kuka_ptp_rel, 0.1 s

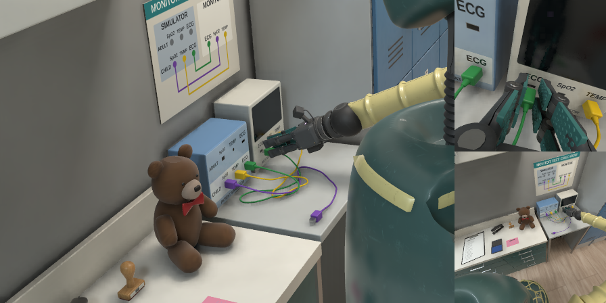R joints 98 51 59 88 -1 1 98, 981 -272 71, 76 50 -41, 55 -84 -1, 18. Torso joints 665. Base. Camera -629 703 905, 81 -42 -41, -50 -86 -10

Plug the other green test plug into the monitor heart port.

PTP_REL {A1 -0.10, A2 -0.27, A3 0.07, A4 -0.37, A5 0.07, A6 -0.11, A7 0.01}
GRIP(0.1)
